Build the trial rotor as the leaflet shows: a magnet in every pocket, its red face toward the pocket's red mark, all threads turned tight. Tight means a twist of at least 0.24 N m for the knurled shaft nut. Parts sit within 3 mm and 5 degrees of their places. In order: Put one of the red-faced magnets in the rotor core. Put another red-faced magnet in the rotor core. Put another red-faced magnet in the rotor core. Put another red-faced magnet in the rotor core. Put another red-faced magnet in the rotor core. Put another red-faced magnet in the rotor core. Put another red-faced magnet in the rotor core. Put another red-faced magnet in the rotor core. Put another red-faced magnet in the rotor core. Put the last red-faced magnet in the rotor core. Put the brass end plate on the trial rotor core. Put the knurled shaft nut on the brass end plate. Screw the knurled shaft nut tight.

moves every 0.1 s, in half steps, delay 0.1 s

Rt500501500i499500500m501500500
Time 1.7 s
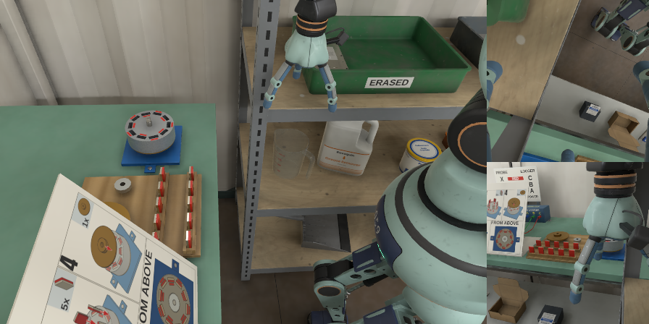C546 R537614417500600500496500400142t500418647i571541647m429541647e579493368

R499498489t500512500i490494500m510494500
R495496473
R491494451500504500500t500510499i491495499m509495499
R487492430500512500500t500507499i491495499m509495499
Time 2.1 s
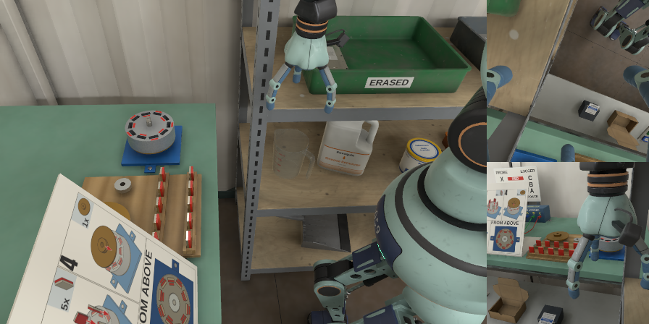C546 R536613413500600501496501400125t500429647i561535647m439535647e580493367

R486492429500532500500t500506500i490495500m510495500
R485492440498558501500t500505500i490494500m510494500
R483494453498572501500t500506500i489494500m511494500
R476494461497574499500t500507500i490494500m510494500
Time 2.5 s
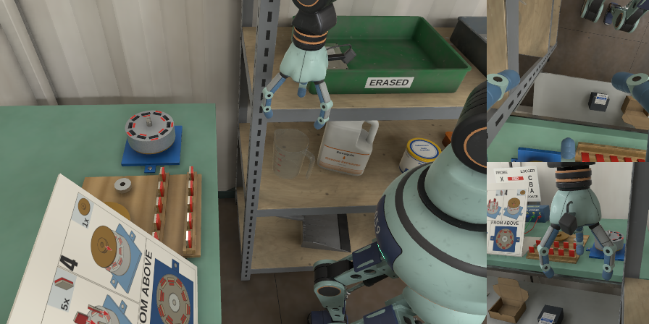C546 R533612399500600501465501406103t500437647i550529647m450529647e584491360

R469494466497574499500t500508500i490494500m510494500
R462494474500576500500t500509500i490494500m510494500
R458494483500574500500t500509500i490494500m510494500
R453494492498574501500t500509500i490494500m510494500
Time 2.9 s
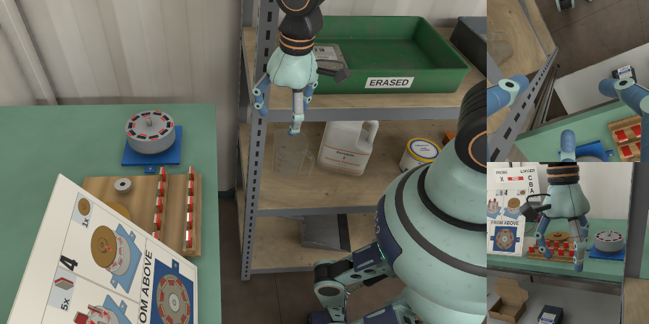C546 R526610392500600501420501440077t500448646i537522647m463522647e584491360

R453496500498574501500t500511500i490494500m510494500
R455498505500574500500t500512500i489494500m511494500
R454496508500574500500t500512500i489494500m511494500
R453496508501576502500t500512500i490494500m510494500
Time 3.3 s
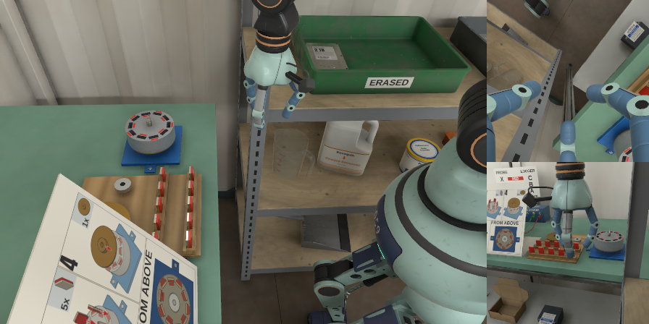C546 R516609392501600500400501491049t500461647i525515647m475515647e577493362

R454498510501574502500t500512500i495497500m505497500
R455496509500570500500t500512500i496498500m504498500
R459496508498554501500t500501500i497498499m503498499
R463498507501534502500t500506497i488493495m512493495
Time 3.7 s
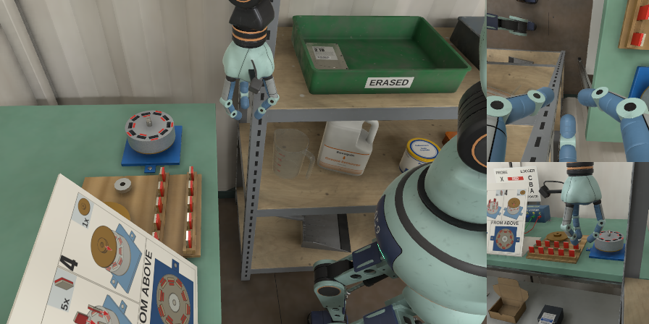C546 R506608394501600500410501543027t500476647i518510647m482510647e570496365

R476498506501516502500t500505500i499499500m501499500
Rt500508498i493496497m507496497
R500500500t500513495i487492492m513492492
R500500500500500500500t500500501i504502502m496503502
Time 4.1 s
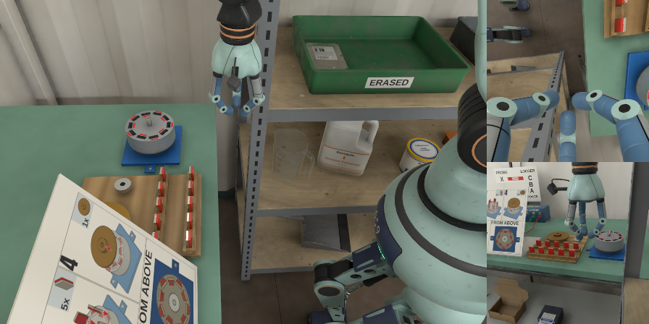C546 R502608395500600500415500553012t500482645i510506644m490506644e567497366

Ri509505504m491505504
hold
B505502505
B517506516
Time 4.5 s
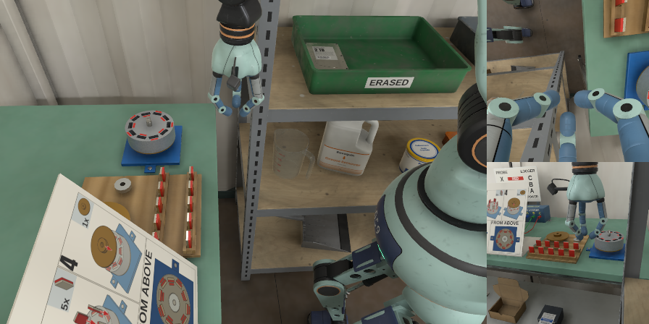C546 R501608395500600500415500553020t500481646i515508646m485509646e567497366

B532511528
B541515536
B539514535
B530511527
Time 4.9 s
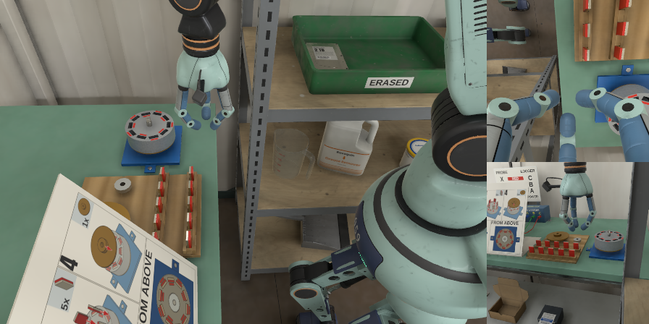C546 R484608382500600500411500546021t500481647i516509646m484509646e555497360

B514505513
hold
hold
hold
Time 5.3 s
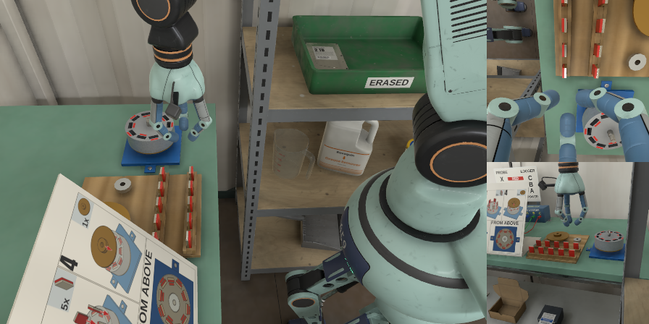C546 R478608376500600500409500542021t500481647i516509646m484509646e546497355

hold
hold
hold
hold
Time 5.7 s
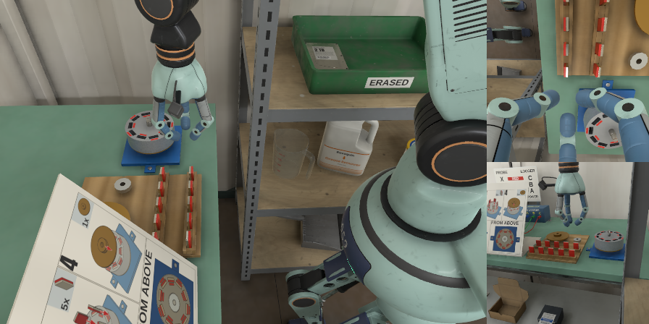C546 R478608376500600500409500542021t500481647i516509646m484509646e547497355

R501518502
R503540501
R503564503
R503582503500502500500
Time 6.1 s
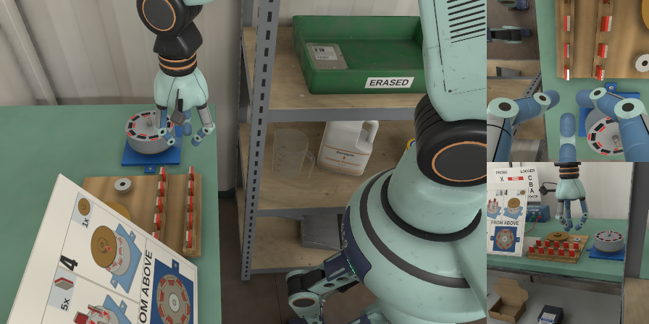C546 R478614376500600500409500542021t500481647i516509646m484509646e545498356

R503584503
R503576503
R503556501
R503538501
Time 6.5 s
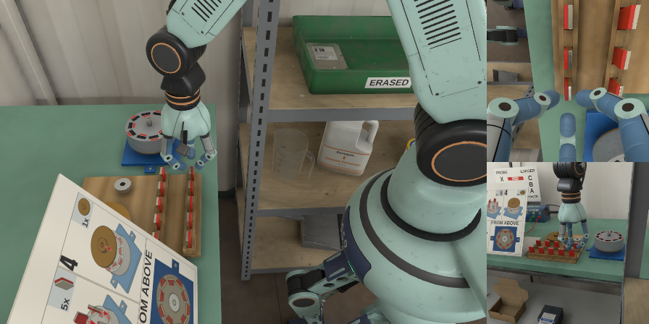C546 R479631377501600500410501543022t500481647i516509646m484509646e535504359

R502518499
R500506500
hold
R500500500
Rt500509500i493496500
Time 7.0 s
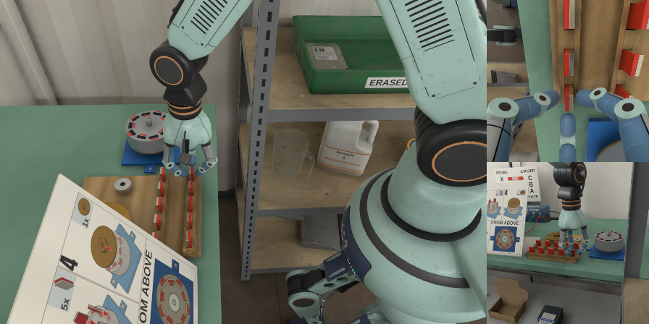C546 R479635377500600500410500543022t500481647i516509646m484509646e532506360

hold
Ri493496500
hold
Rt500504499i494496499
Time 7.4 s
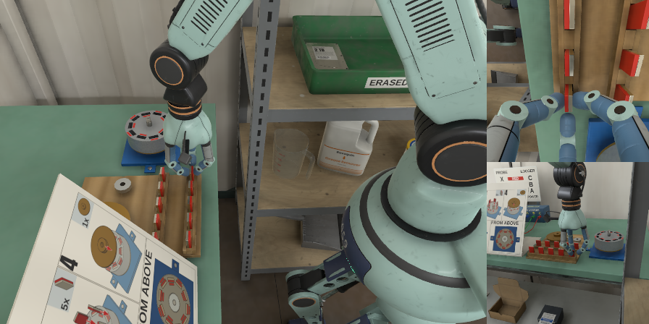C546 R479635377500600500410500543013t500488647i511507647m484509646e532506360

Rt500505499i492495498
Rt500506498i490494496
Rt500507497i490492494
Rt500507496
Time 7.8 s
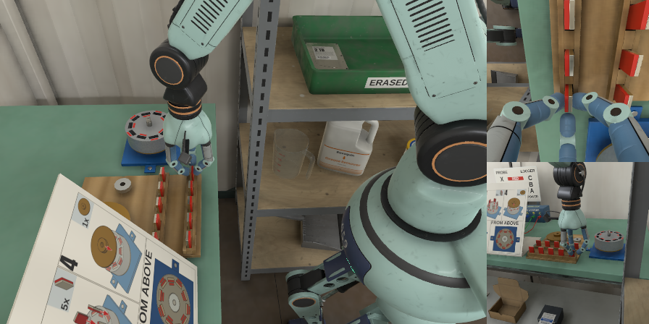C546 R479635377500600500410500543011t500489648i509507648m484509646e532506360

Rt500508495i493491494
hold
hold
hold
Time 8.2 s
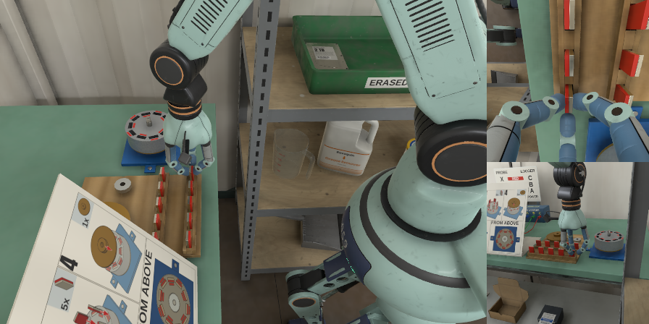C546 R479635377500600500410500543011t500490646i509507648m484509646e532506360

R500474500
R499446503
R492420514501498502500
R482410532501496502500
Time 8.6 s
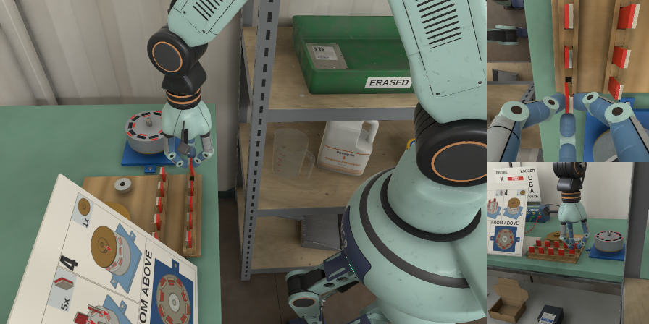C546 R479627378500600500410500543011t500490646i509507648m484509646e535504359

R467432561499494503500
R453464587499494503500
R446486598500494500500
R450498591501494502500
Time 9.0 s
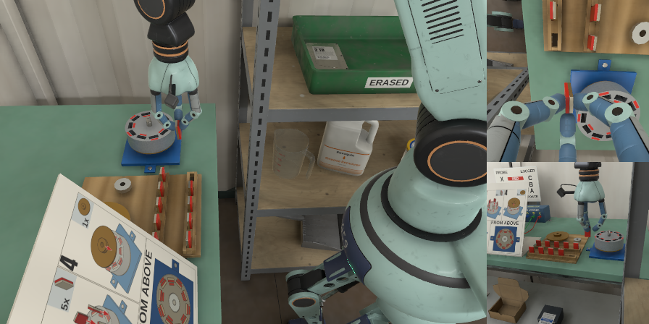C546 R471614392498600499408498539011t500490646i509507648m484509646e538502362

R463510567501496502500
R478516540
R490512519
hold
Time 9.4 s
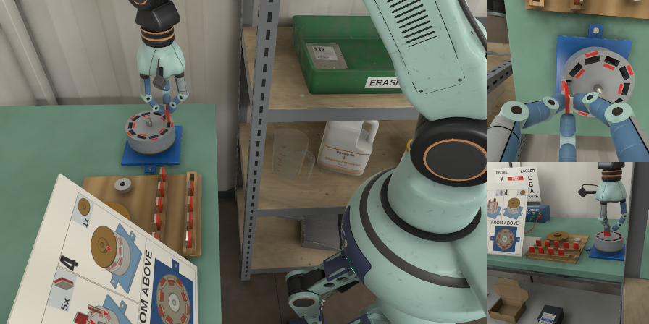C546 R464616405498600499407499537011t500490646i509507648m484509646e531509370

hold
hold
R500504500501500502500
R500508500499504503500
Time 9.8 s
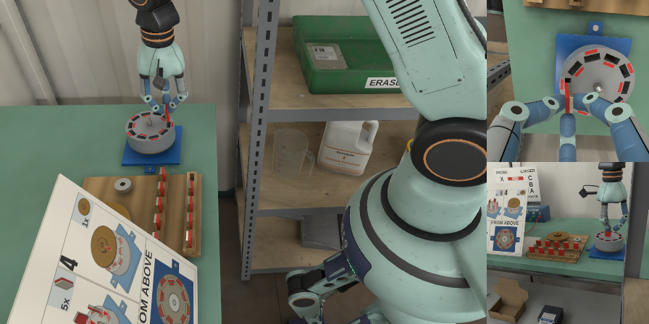C546 R463616405497600500407498537011t500490646i509507648m484509646e530510370

R503510501498506505500
R503510501498506505500
R503510501498506505500
R501510502
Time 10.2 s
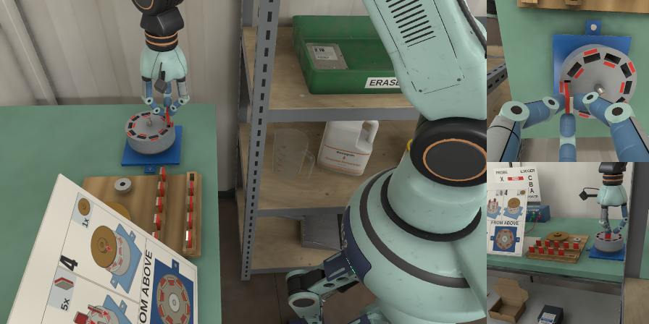C546 R464619406494600498409495541011t500490646i509507648m484509646e531509371

R501508502498502501500
R500506500
R499506498
R501508497
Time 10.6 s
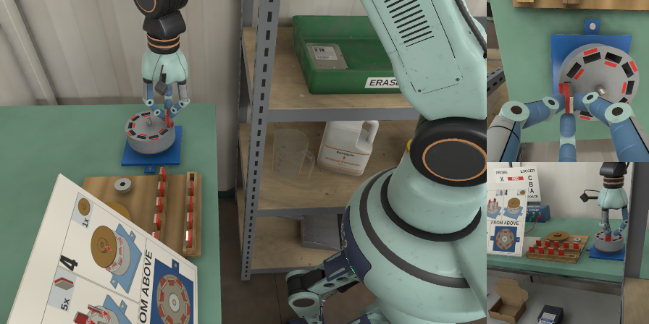C546 R464620406493600497409495542011t500490646i509507648m484509646e530510371

R500508500
R500508500
R500510500
R500508500
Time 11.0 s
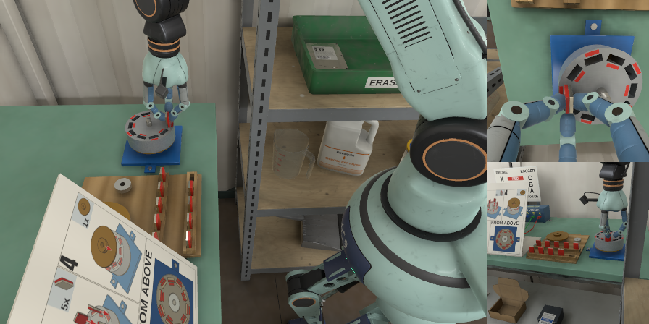C546 R464622406493600497409495542011t500490646i509507648m484509646e530510372

R500508500
R500508500
R500508500
R500506500
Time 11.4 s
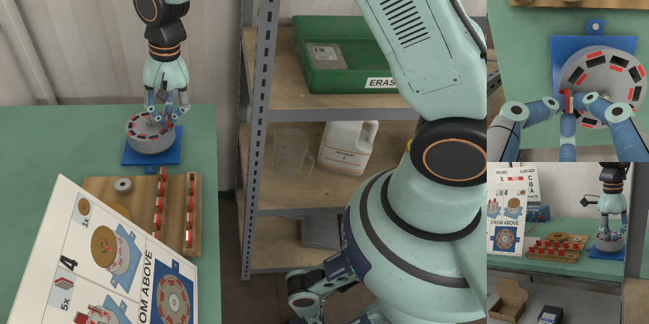C546 R464624406493600497409495542011t500490646i509507648m484509646e529511372

R500502500
hold
hold
Rt500500501i499498499
Rt500500501i500499500
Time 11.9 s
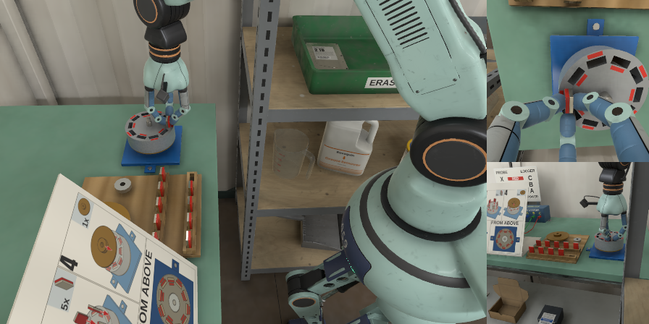C546 R464625406493600497409495542011t500490646i509507648m484509646e529511372

Rt500500499i500500499
R500496500t500499499i501501500m498501500
R500484500t500496499i503502499m495503500
R502474493t500492500i507503499m496502500
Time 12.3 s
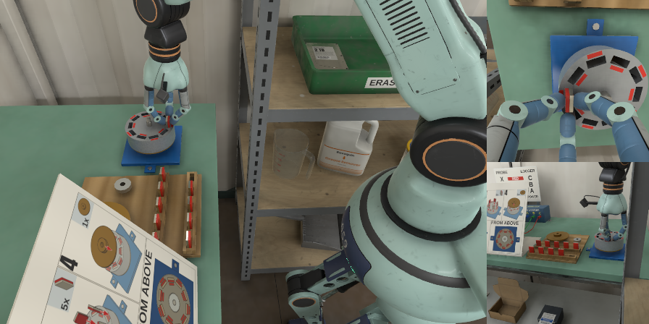C546 R464624406493600497409495542014t500488647i511508648m483510646e529511372

R513470465i506502499m500500501
R527472435501500497500t500496500m503498500
R537486410502500495500i501500500
R543502395502500493500i500499500
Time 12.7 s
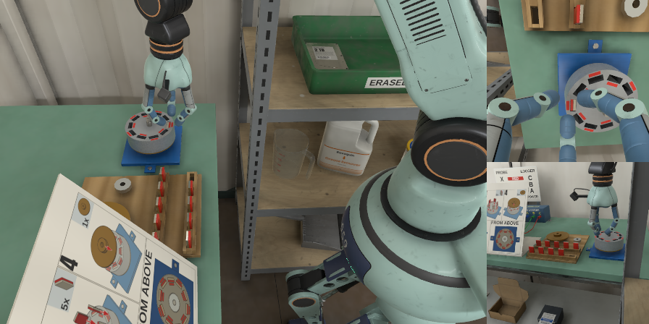C546 R468618396494600498409495542024t500481646i517510647m482510647e534506367

R542512389502500493500
R542520393502498495500
R535544415501498496500
R525566440501500496500
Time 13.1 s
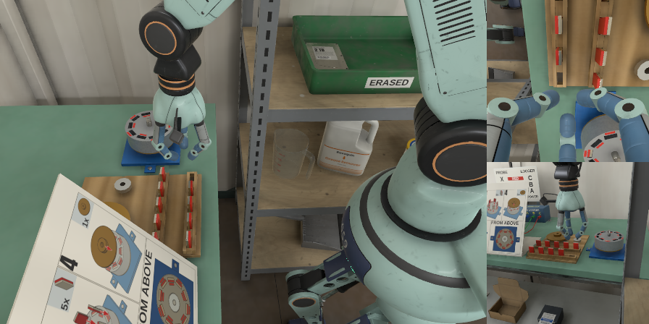C546 R477622373498600501409498541023t500481646i517510647m483509646e540501357

R512568470
R505552490
R502528499497500499500
hold
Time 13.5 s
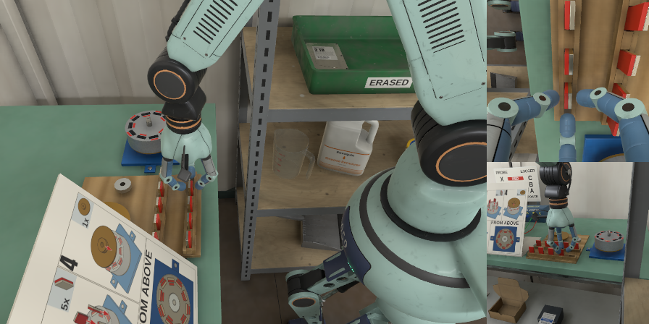C546 R480634367500600501409500542023t500481646i517510647m483509646e534504355

hold
hold
Rt500509500i492496500
hold
Ri493496500
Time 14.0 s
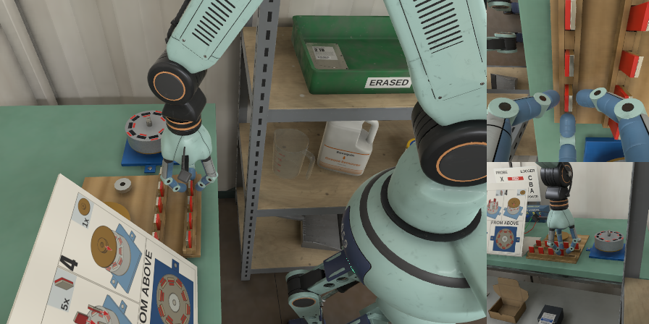C546 R480635367500600500409500542020t500483647i515509647m483509646e533505356

Rt500503500
Rt500504499i495496498
Rt500505499i493494497
Rt500506498i492493495
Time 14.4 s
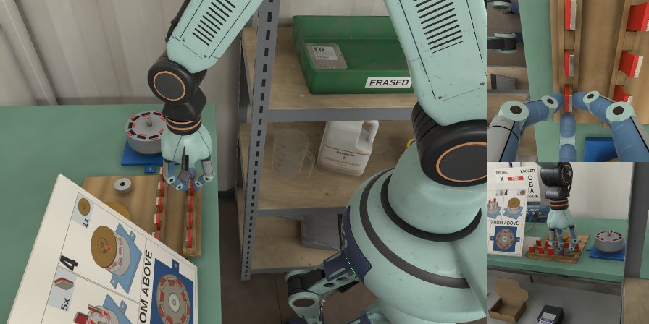C546 R480635367500600500409500542013t500489647i510507648m483509646e533505356

Rt500507498i491492494
Rt500507497i490490493
Rt500507496i490489492
hold
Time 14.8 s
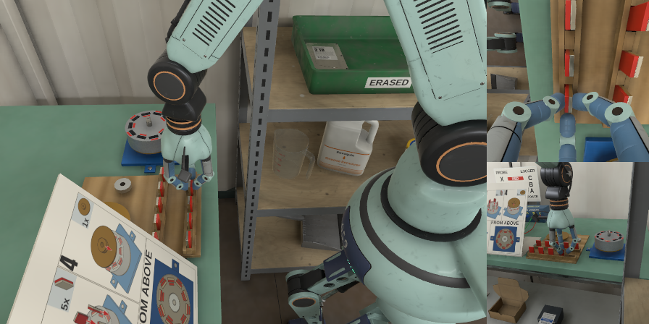C546 R480635367500600500409500542011t500490648i509507647m483509646e533505356

hold
R500474500
R498446501500504500500
R494426506501528502500
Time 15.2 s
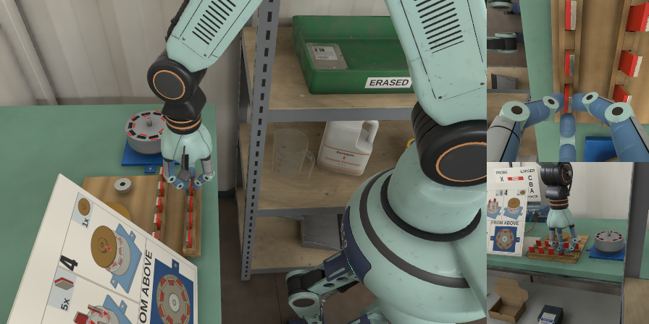C546 R479633367500600500409500542011t500489647i509506647m483509646e534504355

R485420518503554501500
R469436539502572499500
R455464557500580500500
R446486567501584502500
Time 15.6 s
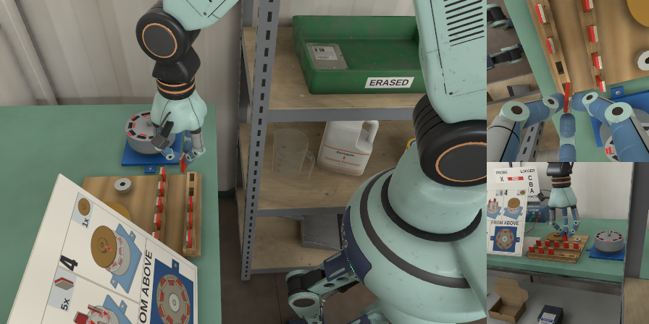C546 R476617371499600501429499570011t500489647i509506647m483509646e541500355

R444498569503586503500
R447502566503582503500
R449504563501574504500
R461512550501548504500
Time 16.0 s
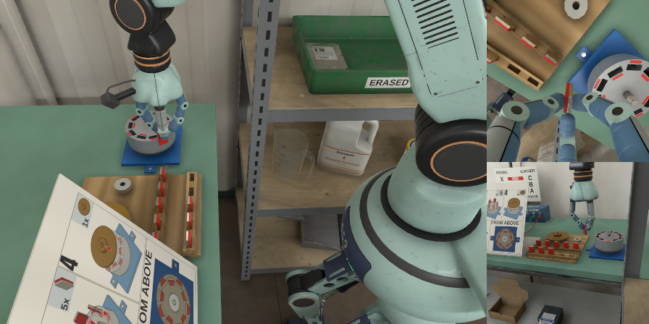C546 R464615386499600502485498599011t500489647i509506647m483509646e533505361

R476520532501522502500
R488514515
hold
hold
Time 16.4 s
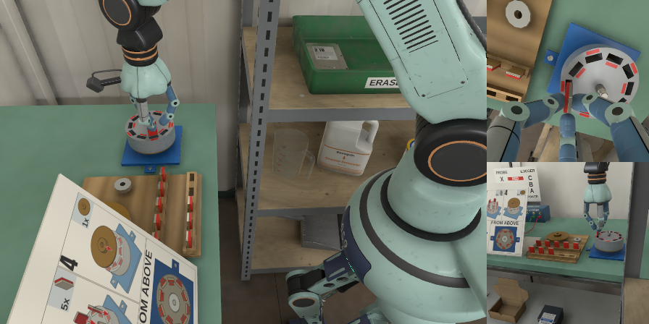C546 R458618394498600503508498600011t500489647i509506647m483509646e528510365

hold
hold
R498502501492496496500
R499506503485492495500
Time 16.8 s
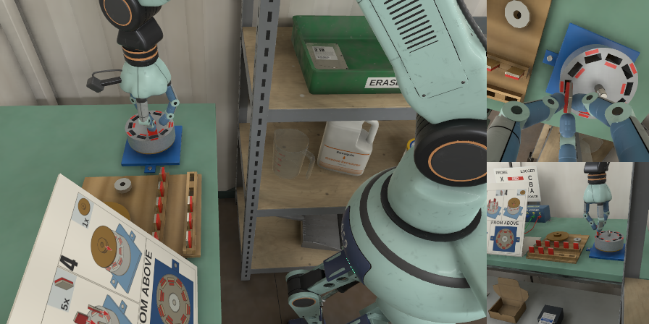C546 R458618394498600503508497600011t500489647i509506647m483509646e528510365

R499508504490494495500
R499506503
R500506500
R500508500
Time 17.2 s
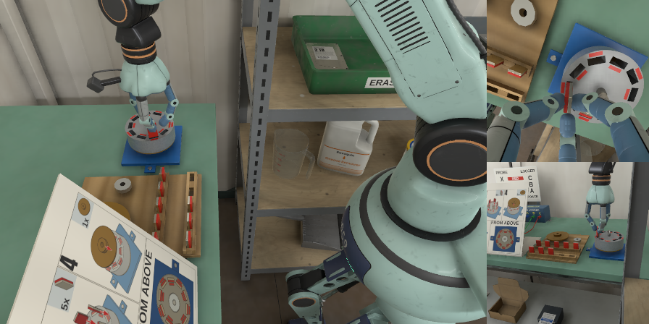C546 R458620394501600496504504600011t500489647i509506647m483509646e525513368

R500508500
R500508500
R502508499
R500510500
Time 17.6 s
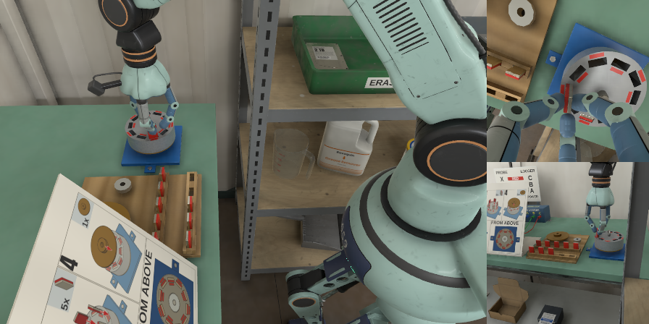C546 R458621394501600496504504600011t500489647i509506647m483509646e525513368

R500510500
R500508500
R500508500
R500508500
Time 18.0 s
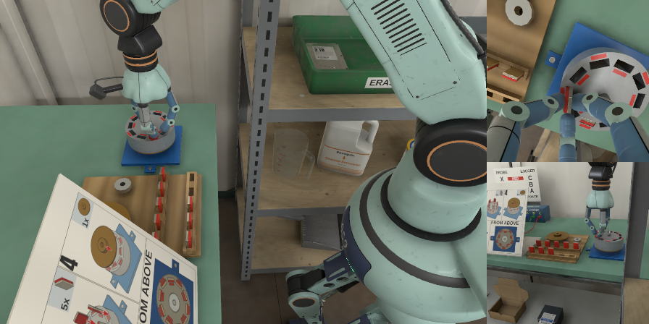C546 R458623394501600496504504600011t500489647i509506647m483509646e524514368

hold
R500502500
hold
hold
Rt500501500i500499500
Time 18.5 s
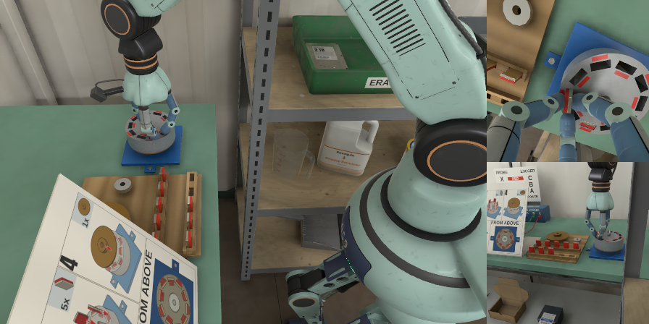C546 R458625394501600496504504600011t500489647i509506647m483509646e524514368

Rt500501500
R500498500t500499500i501500500m499501500
R500496500t500497499i502501499m497502500
R499486498t500495499i503502499m495503500
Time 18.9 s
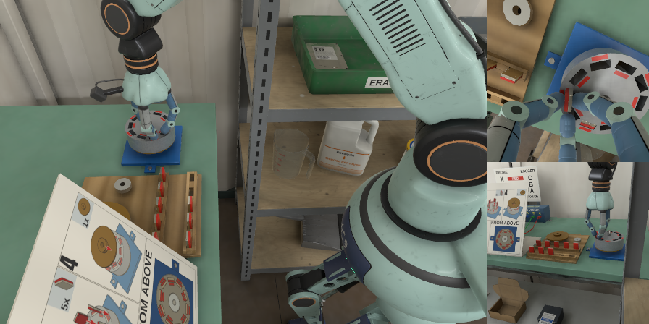C546 R458624394501600496504504600014t500488648i510507648m483510646e524514368

R502476495t500492499i507503499m497502500
R516470475500488500500t500495500i505502500m501499500
R529468451501474502500m504498500
R540482430501452502500
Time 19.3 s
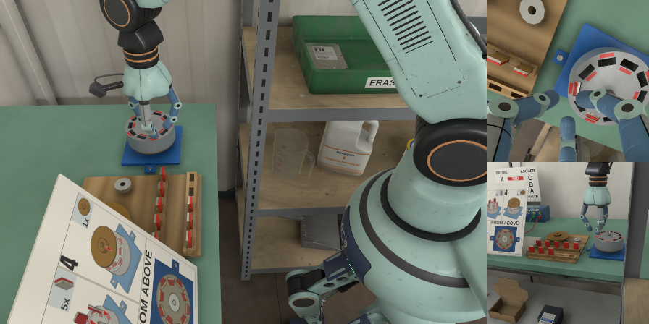C546 R460619391501600496498504600024t500481647i516510646m480511646e526511366

R547498419501432502500
R549508418501424502500
R549510418501422502500
R549512418501422502500
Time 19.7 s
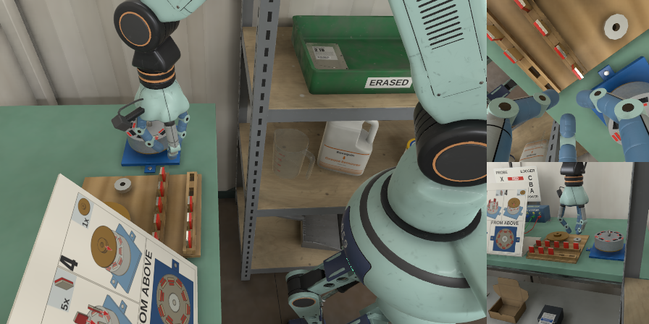C546 R470619373500600498450502587022t500481647i516510647m483510646e535504358

R546520422503426501500
R538544439503436501500
R525564459500450500500
R512562481500472500500
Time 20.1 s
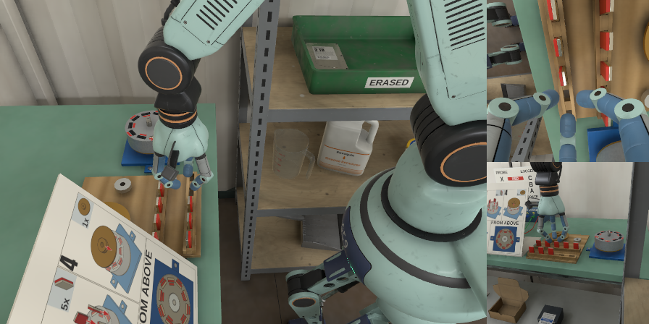C546 R480626359499600501413499550022t500481647i516510647m483510646e540501352

R502548495
R502526499
R500508500
hold
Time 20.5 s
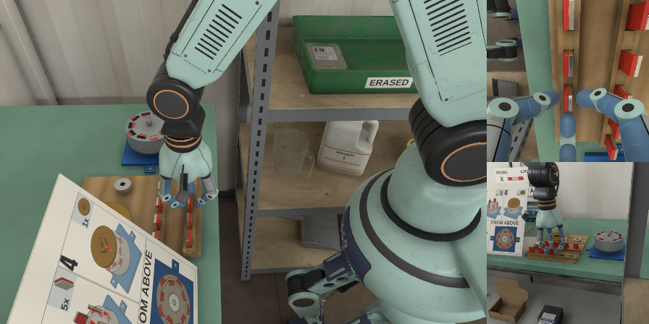C546 R480635357499600501410499543022t500481647i516510647m483510646e534504351

hold
Rt500510500i493495500
hold
hold
Ri496498499
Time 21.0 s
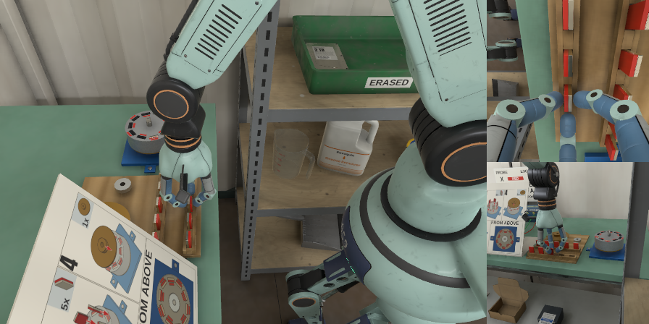C546 R480635357499600501410499543014t500488647i512507647m483510646e534504351

Rt500503498i494496498
Rt500505497i492494497
Rt500506497i491493497
Ri490491496
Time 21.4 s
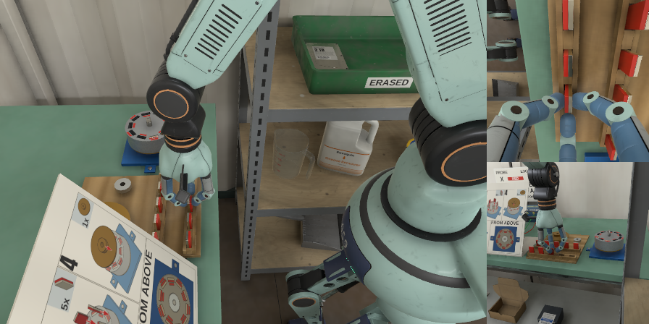C546 R480635357499600501410499543012t500489647i510507648m483510646e534504351

Rt500507496i490490494
Rt500508496i491490493
hold
hold
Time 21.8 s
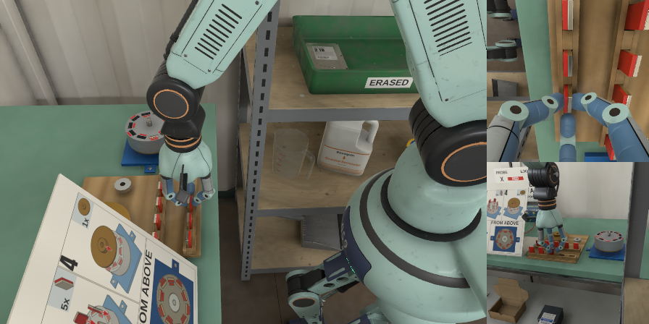C546 R480635357499600501410499543011t500489647i508506648m483510646e534504351

R500472500
R498444501499504498500
R496426506500530500500
R487422516500560500500
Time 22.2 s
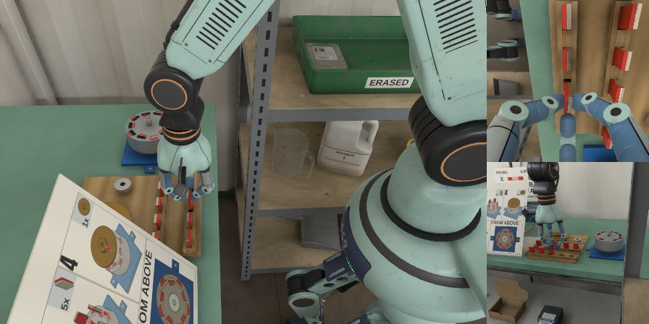C546 R480629357500600500410500544011t500489647i508506648m483510646e538502351

R474440529500580500500
R462466542500590500500
R454484549500594500500
R453496551500594500500
